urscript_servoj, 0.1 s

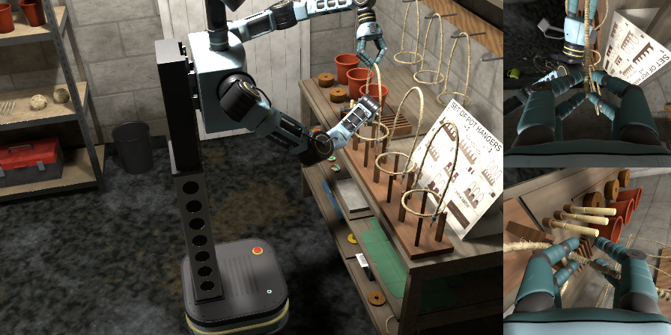R joints 46 12 -52 71 72 -49 -40, 586 79 909, 28 76 -59, 20 55 81, 20, tips 18 -18 131, 19 18 131, -19 17 131, -19 -18 131. L joints 96 21 -78 58 116 -84 -144, 583 31 1141, -3 -57 -82, 100 -6 1, 8, tips 19 13 129, 19 -11 129, -19 -10 129, -19 10 129. Torso joints 723. Base. Camera -102 -1537 1931, 12 80 -59, 98 -19 -7
servoj([0.8028, 0.2167, -0.9012, 1.2333, 1.2620, -0.8523, -0.6920]) # right
rq_move(209) # right
set_thumb([0.018, -0.018, 0.131]) # right
set_index([0.019, 0.018, 0.131]) # right
set_middle([-0.019, 0.017, 0.131]) # right
set_ring([-0.019, -0.018, 0.131]) # right
servoj([1.6812, 0.3748, -1.3663, 1.0137, 2.0230, -1.4681, -2.5196]) # left
rq_move(237) # left
set_thumb([0.019, 0.013, 0.129]) # left
set_index([0.019, -0.011, 0.129]) # left
set_middle([-0.019, -0.010, 0.129]) # left
set_ring([-0.019, 0.010, 0.129]) # left
set_torso([0.723])
set_base([0.000, 0.000, 0.0000])

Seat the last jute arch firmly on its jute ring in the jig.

servoj([0.8034, 0.2155, -0.9005, 1.2295, 1.2642, -0.8523, -0.6953]) # right
rq_move(208) # right
set_middle([-0.019, 0.018, 0.131]) # right
set_ring([-0.019, -0.018, 0.132]) # right
servoj([1.6689, 0.3658, -1.3684, 1.0146, 2.0155, -1.4540, -2.5180]) # left
set_thumb([0.019, 0.013, 0.132]) # left
set_index([0.019, -0.012, 0.131]) # left
set_middle([-0.019, -0.011, 0.131]) # left
set_ring([-0.019, 0.010, 0.131]) # left
set_base([0.000, 0.000, 0.0001])
